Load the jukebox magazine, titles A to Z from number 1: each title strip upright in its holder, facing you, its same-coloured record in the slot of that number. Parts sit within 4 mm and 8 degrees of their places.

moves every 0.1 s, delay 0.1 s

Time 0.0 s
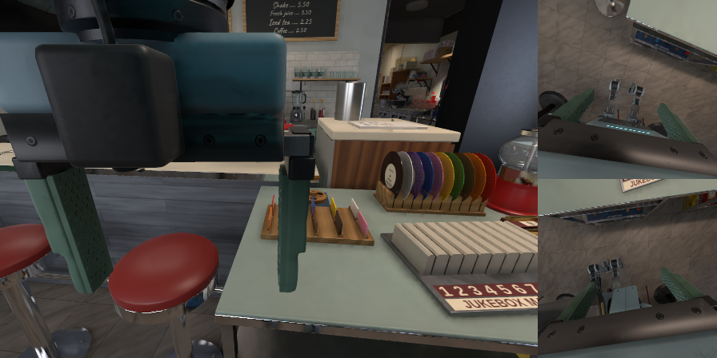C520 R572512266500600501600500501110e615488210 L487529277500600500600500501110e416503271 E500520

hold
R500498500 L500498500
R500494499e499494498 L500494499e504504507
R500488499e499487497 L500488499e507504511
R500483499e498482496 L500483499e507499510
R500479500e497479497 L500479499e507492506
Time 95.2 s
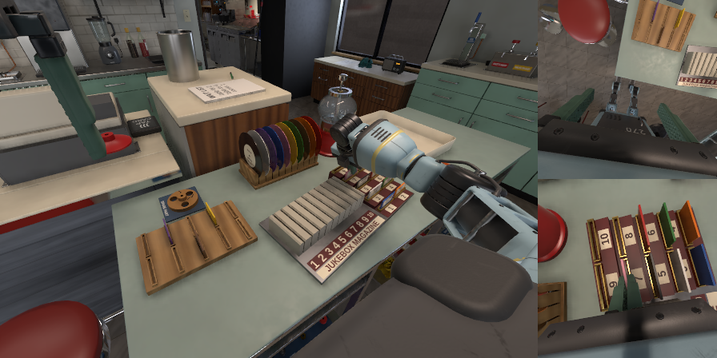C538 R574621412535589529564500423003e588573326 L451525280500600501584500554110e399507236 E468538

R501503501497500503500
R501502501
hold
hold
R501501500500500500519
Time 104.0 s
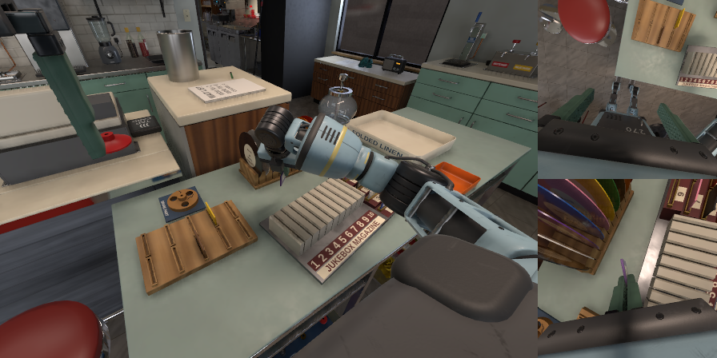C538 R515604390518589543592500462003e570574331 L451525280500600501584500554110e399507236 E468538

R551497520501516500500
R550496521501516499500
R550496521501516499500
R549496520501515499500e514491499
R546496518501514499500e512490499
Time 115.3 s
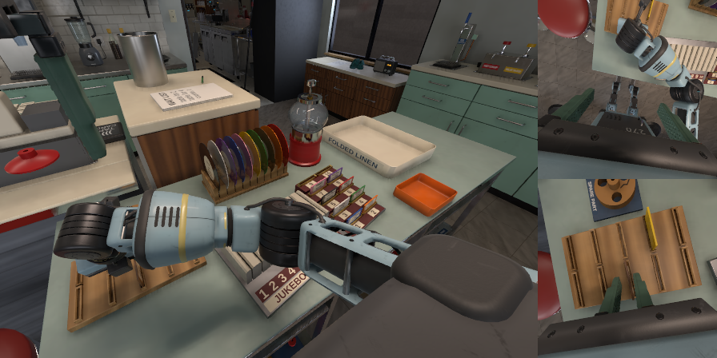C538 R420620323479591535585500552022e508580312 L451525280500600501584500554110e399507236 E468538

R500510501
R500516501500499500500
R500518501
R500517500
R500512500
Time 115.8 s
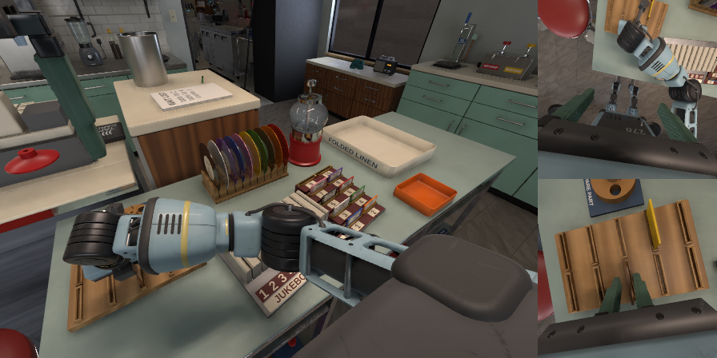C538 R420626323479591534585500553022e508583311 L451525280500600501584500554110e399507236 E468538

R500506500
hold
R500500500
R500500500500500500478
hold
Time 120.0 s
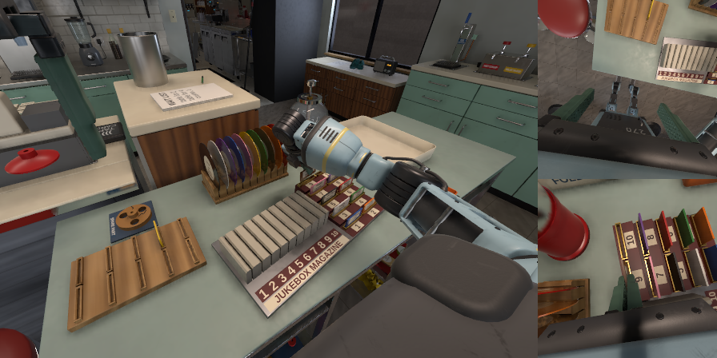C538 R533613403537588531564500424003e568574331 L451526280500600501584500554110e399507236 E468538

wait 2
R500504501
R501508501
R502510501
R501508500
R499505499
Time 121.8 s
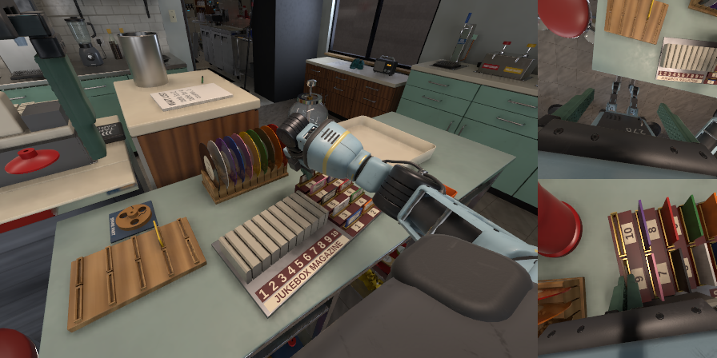C538 R534619403532591526564500423005e567576331 L451526280500600501584500554110e399507236 E468538

hold
hold
hold
hold
hold
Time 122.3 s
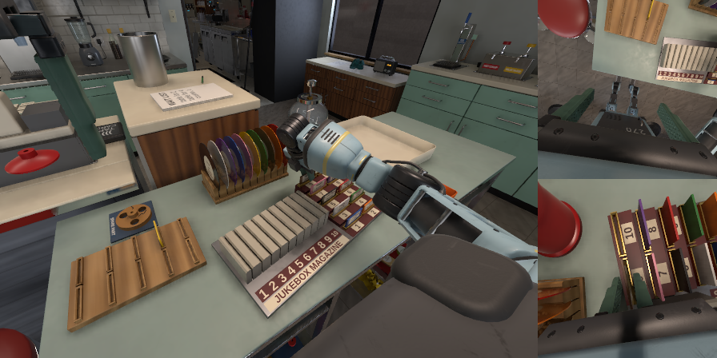C538 R534619403532591526564500423022e567576331 L451526280500600501584500554110e399507236 E468538

hold
hold
hold
hold
hold
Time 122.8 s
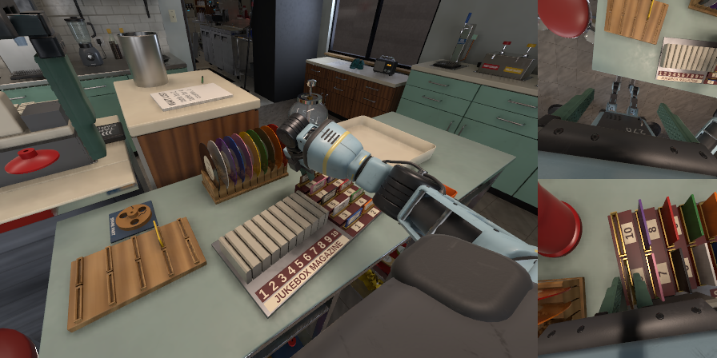C538 R534619403532591526564500423022e567576331 L451526280500600501584500554110e399507236 E468538

hold
hold
hold
R500493500
R499484500500499500500
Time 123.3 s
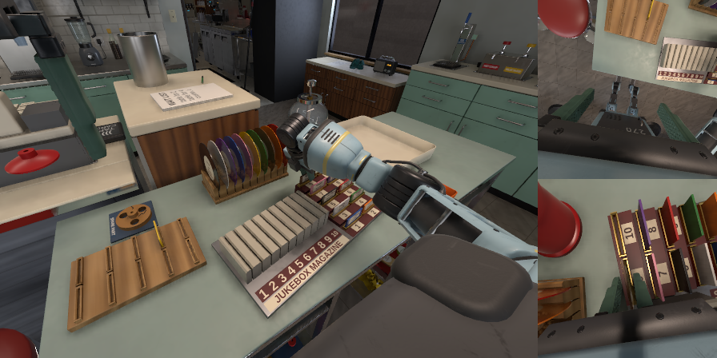C538 R534619403532591526564500423022e567576331 L451526280500600501584500554110e399507236 E468538

R493475497500497500500
R484473493500494500500
R468482486500489500500
R456496480500484500500e490502501
R450503477500481500500e487504500
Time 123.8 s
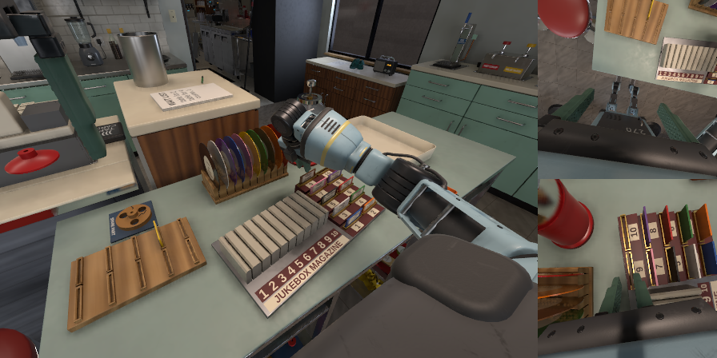C538 R526608400529591529571500429022e566573332 L451526280500600501584500554110e399507236 E468538

R450503477500481500500e483505500
R450504477500482501500e480505499
R449505477499482501500e478506499
R449503478499481500500e476504499
R450504477500481500500e475504498
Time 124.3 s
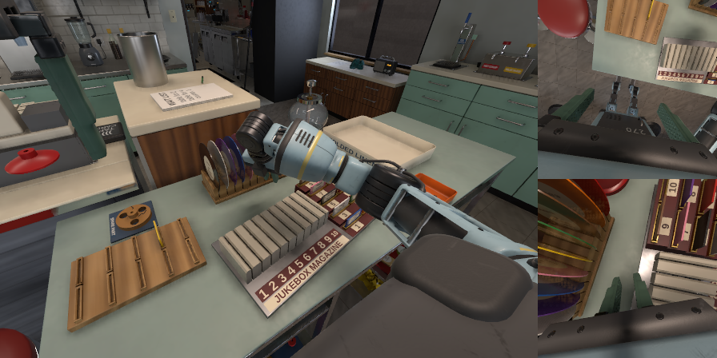C538 R499610387517591537591500458022e557576332 L451525280500600501584500554110e399507236 E468538

R450502477500482501500e474502497
R450503476500482500500e473501496
R450504477500482500500
R449503477500481501500
R449503476500481500500
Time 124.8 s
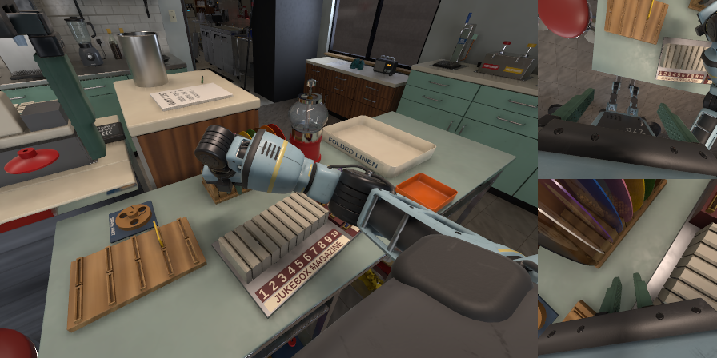C538 R474612376505591541599500488022e542577330 L451525280500600501584500554110e399507236 E468538

R450503476500481500500
R450503476500482501500
R450504476500482501500e468494489
R450503476500482500500
R451503476500482500500
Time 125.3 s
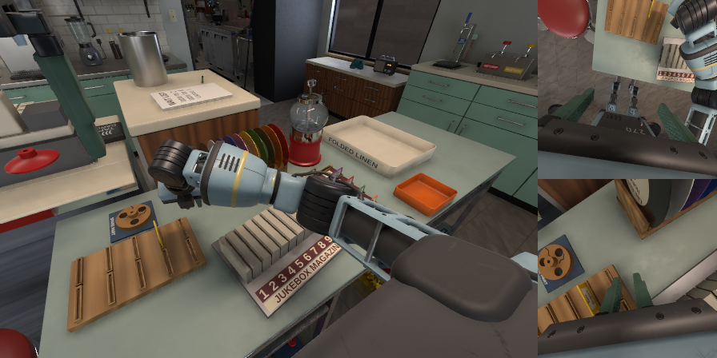C538 R444614362489591539596500527022e525576324 L451525280500600501584500554110e399507236 E468538

R455508477500483500500
R462510481500486501500
R476512488500491501500
R489512494500495501500
R496508499
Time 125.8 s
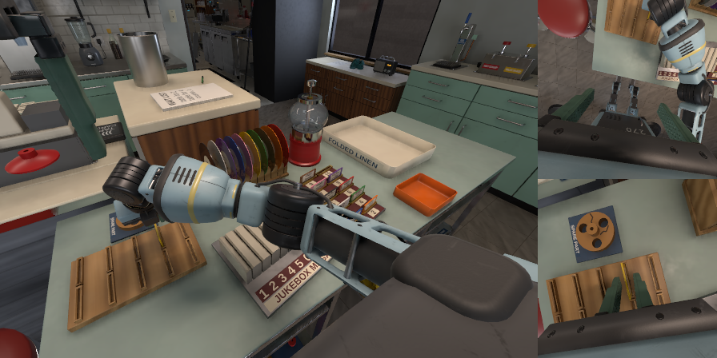C538 R423618351479591535586500552022e509574316 L451526280500600501584500554110e399507236 E468538

R499503500
hold
hold
hold
R500504500
R500509500
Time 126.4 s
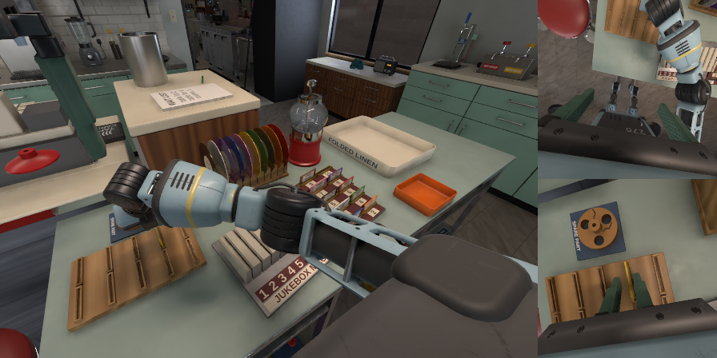C538 R422620351478591535585500553022e509575315 L451526280500600501584500554110e399507236 E468538

R500515500
R501518500
R501517500
R500512500
R499505500
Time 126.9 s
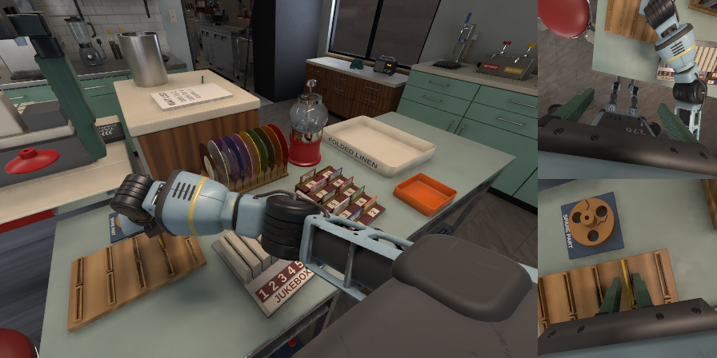C538 R422628351478591535585500553022e509579313 L451526280500600501584500554110e399507236 E468538

hold
hold
R500500500500501500478
hold
hold
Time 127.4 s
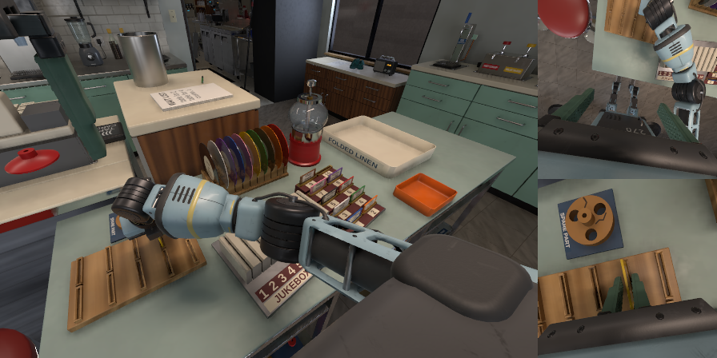C538 R422629351478591535585500552009e509579313 L451526280500600501584500554110e399507236 E468538

hold
hold
hold
R500493500
R501484500
R507473504500502500500e506488511
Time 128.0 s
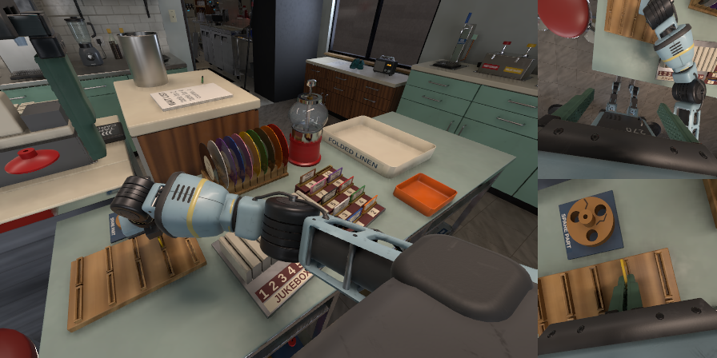C538 R422627351478591535585500552003e509579313 L451526280500600501584500554110e399507236 E468538

R516469509500505500500e512487516
R530475517500509500500
R543486523500513500500
R549491526500515500500
R549491526501516500500
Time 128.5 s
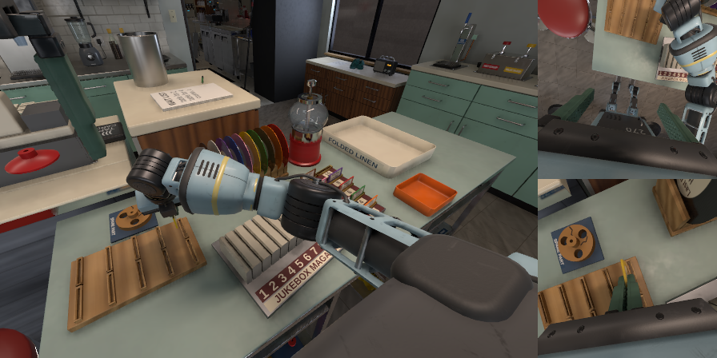C538 R437615359484591538592500538003e519576321 L451526280500600501584500554110e399507236 E468538

R548491526501516500500e533499514
R548492526501516499500e532497513
R549491526501516499500e531497511
R549492526501516500500e531499509
R549490526501515500500e530497507
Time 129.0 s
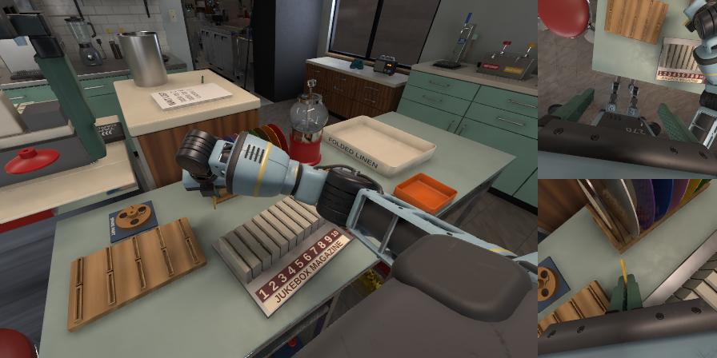C538 R463610373496590543600500509003e537576329 L451525280500600501584500554110e399507236 E468538

R549492525501515499500e528497506
R548490526501516500500e527495505
R549491526501516500500e526495504
R549490525501515500500e525494504
R549492524501515499500e523494503
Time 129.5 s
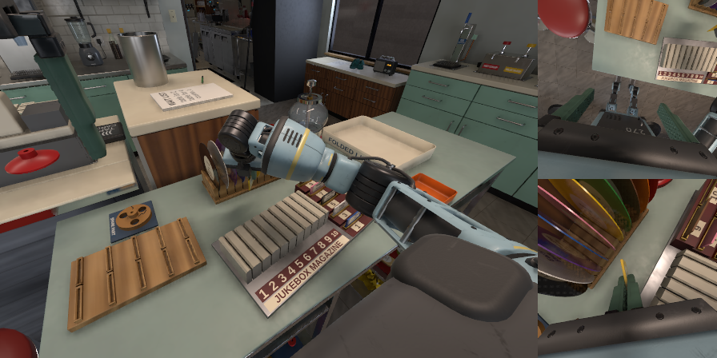C538 R490605387508589544598501480003e553574332 L451526280500600501584500554110e399507236 E468538

R548491525501516499500e521493502
R548489526501516499500e519491502
R549491525501515499500e518492501
R549491525501515499500e516492501
R549490525501516500500e513490501
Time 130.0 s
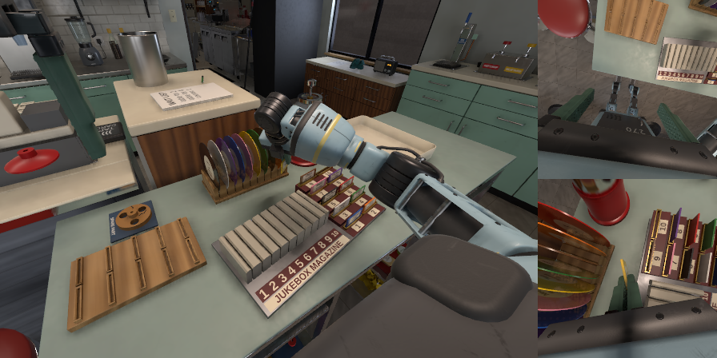C538 R517600400522589541588500453003e564570333 L451525280500600501584500554110e399507236 E468538

R549492524501516499500e510490501
R548491524501515499500
R547495523501515499500
R542506521501514499500
R534520517501511499500
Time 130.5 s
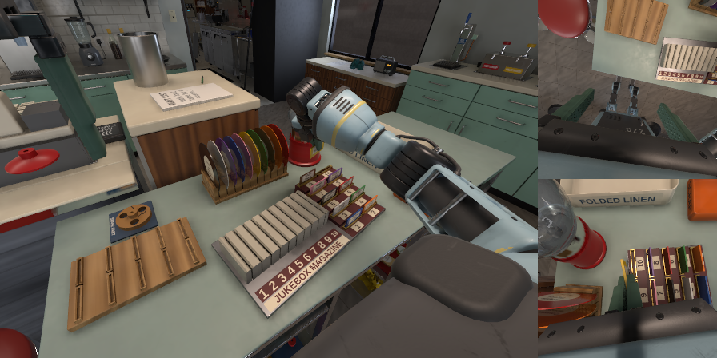C538 R543596413534588534571500429003e569565334 L451526280500600501584500554110e399507236 E468538

R521532511501507499500
R509536505
R503531501
R501520500
R500510500
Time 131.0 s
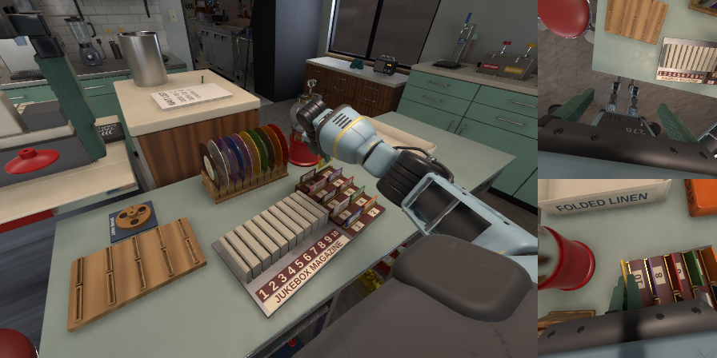C538 R551612417537587531564500423003e568569333 L451526280500600501584500554110e399507236 E468538

hold
hold
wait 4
R500503500
R500507501500501500500
R500509501
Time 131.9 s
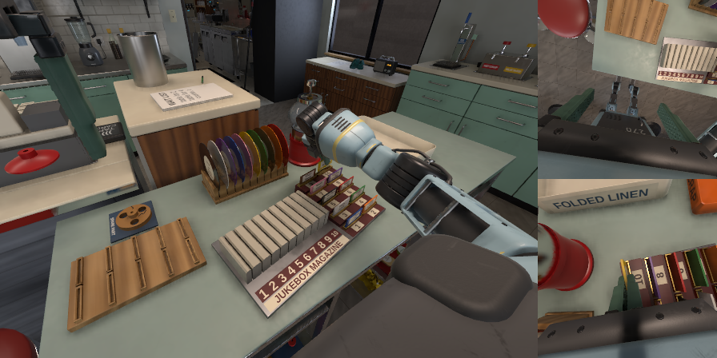C538 R551614417537587531564500423003e568570333 L451526280500600501584500554110e399507236 E468538

R500508500
R499505498
R498504498500500501500
R499503500498500503500
R500504500496500505500
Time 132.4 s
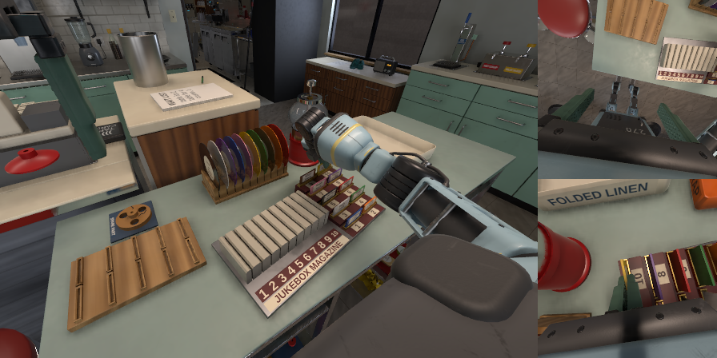C538 R551617417537587531564500423003e567572332 L451526280500600501584500554110e399507236 E468538

R500504500496500505500
R500503500497500503500
R500502500
hold
R500500500
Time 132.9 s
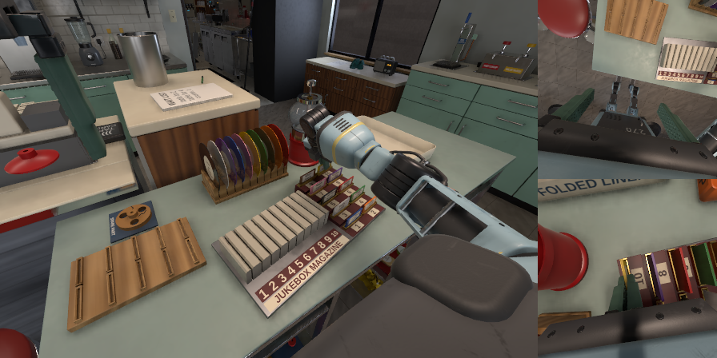C538 R551619417532591526564500423003e566571333 L451526280500600501584500554110e399507236 E468538

hold
R500500500500500500519
hold
hold
hold
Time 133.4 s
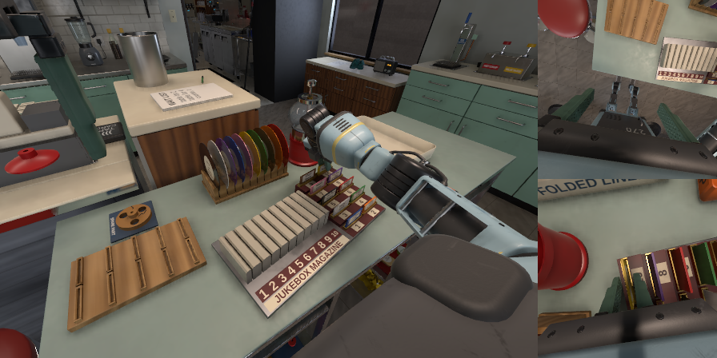C538 R551619417531591526564500423022e566571333 L451526280500600501584500554110e399507236 E468538

hold
hold
hold
hold
hold
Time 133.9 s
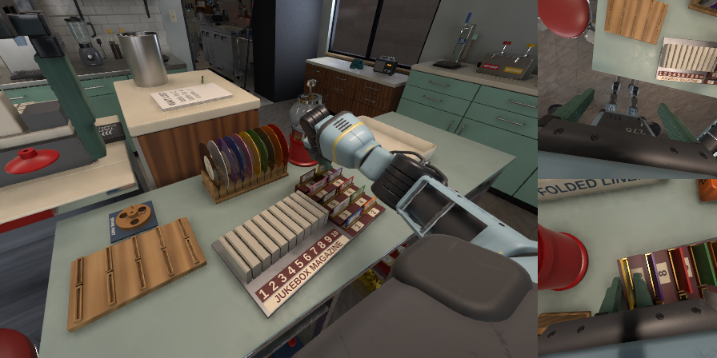C538 R551619417531591526564500423022e566571333 L451525280500600501584500554110e399507236 E468538

hold
hold
hold
hold
hold
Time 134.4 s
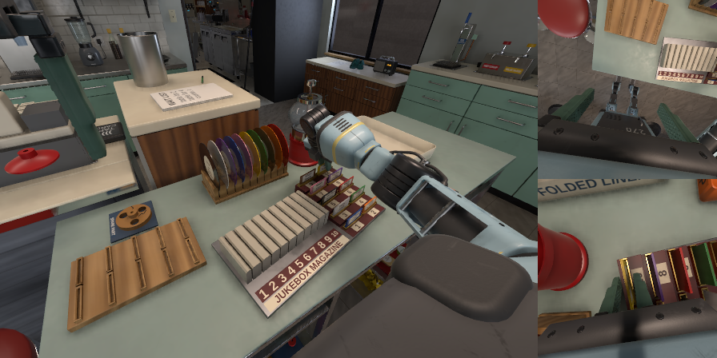C538 R551619417531591526564500423022e566571333 L451525280500600501584500554110e399507236 E468538

hold
hold
hold
hold
R500493500500500500497
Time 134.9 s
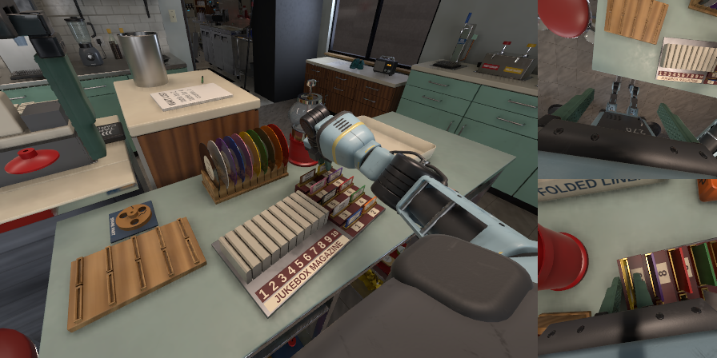C538 R551619417531591526564500423022e566571333 L451526280500600501584500554110e399507236 E468538

R499484500500499500497
R497471499499497501500e507487503
R494465497499493501500e510485503
R489469495498488502500
R485477492497484503500
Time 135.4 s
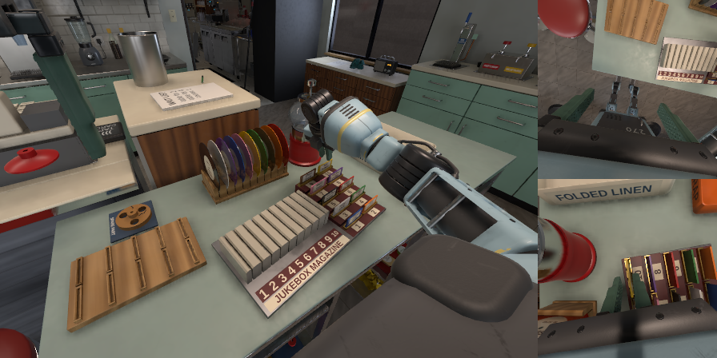C538 R550608417529592527568500426019e569566333 L451525280500600501584500554110e399507236 E468538

R484482491496483503500
R484482492497482502500
R483481491497482502500
R483482491496482502500
R483482491496482502500
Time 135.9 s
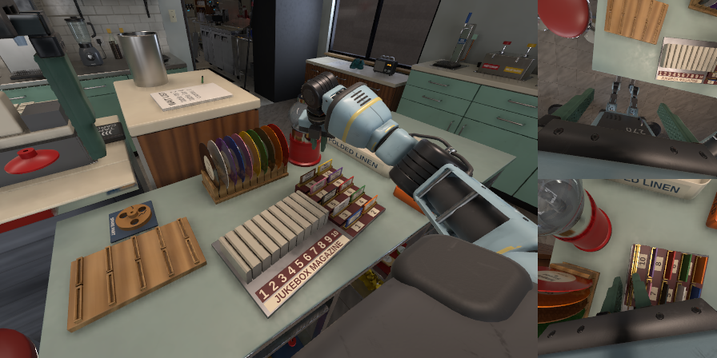C538 R540596412515594529589500455019e573564333 L451525280500600501584500554110e399507236 E468538

R483482491496482502500
R484482491496482501500
R483482490495482501500
R484482490495483501500
R485483491496483500500
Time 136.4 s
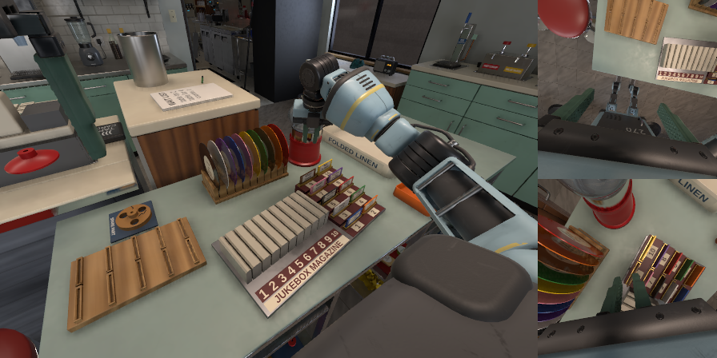C538 R531586406503597524599500487019e572560334 L451525280500600501584500554110e399507236 E468538

R488487493497487500500
R492491495498492500500
R497496498499496500500
hold
hold
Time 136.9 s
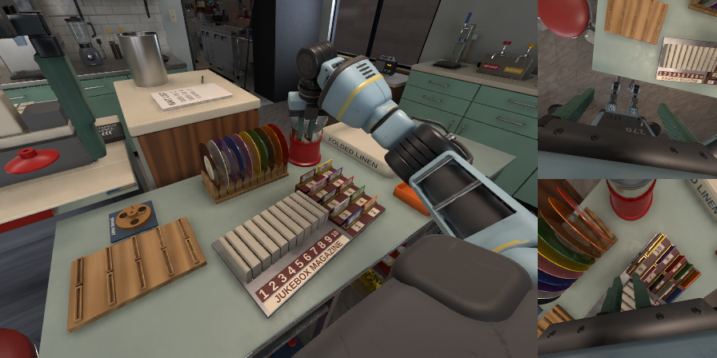C538 R527581404499598521600500505019e569557335 L451525280500600501584500554110e399507236 E468538

R500500500
hold
B499497504
B498492512
B497486522
B496481530
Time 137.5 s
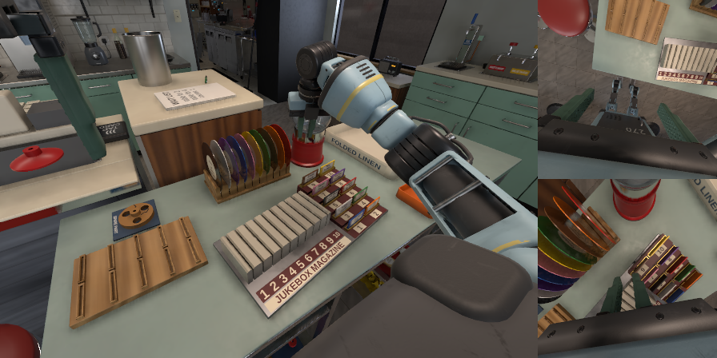C538 R527581404499598521600500505019e570557334 L451525280500600501584499554110e399507237 E468538

B495476537
B494472543
B493468548
B492466552
B492464555
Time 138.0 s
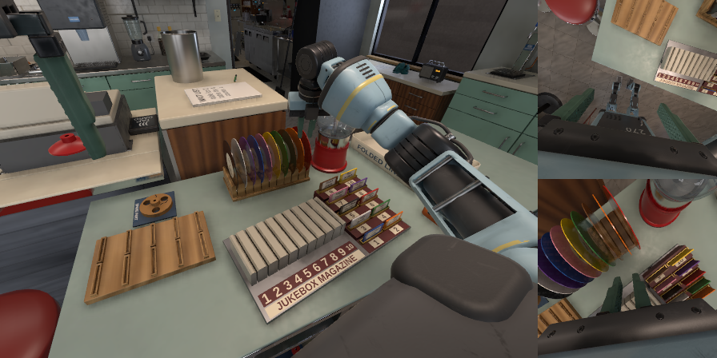C538 R527581404499598521600500505019e570557333 L451525280500600501584499554110e398507238 E468538

B493463556
B493464556
B493465554
B493468550
B494471545
